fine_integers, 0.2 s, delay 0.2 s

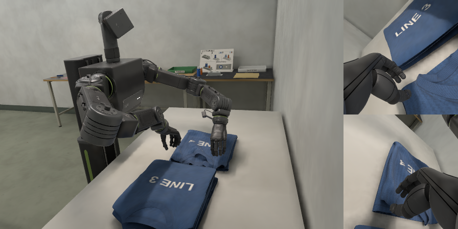R 313 -63 92, 0 0 -100, 33 95 0, 22, tips 13 22 104, 18 56 105, 3 57 105, -10 57 102, -23 59 92. L 513 -47 79, 0 0 -100, -1 100 0, 23, tips 12 -21 104, 17 -57 106, 4 -57 105, -11 -57 102, -23 -59 92. Base. Camera 675 -932 583, -34 88 -34, 94 34 -8
31262,-6291,9192,-5172,-30949,-35,2208,1271,2185,10441,1756,5641,10505,307,5664,10536,-1041,5723,10179,-2299,5889,9175,51309,-4702,7878,-174,31415,8,2268,1224,-2147,10437,1731,-5679,10570,353,-5670,10516,-1079,-5723,10210,-2278,-5873,9219,0,0,0

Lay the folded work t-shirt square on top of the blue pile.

31578,-2622,9641,-5046,-31021,44,4687,1267,928,10442,1758,6924,10507,306,6930,10537,-1042,6958,10185,-2305,7063,9185,51572,-1304,8789,-37,31425,21,4716,1222,-902,10438,1731,-6946,10572,352,-6936,10518,-1082,-6950,10216,-2283,-7170,9179,4,23,-1
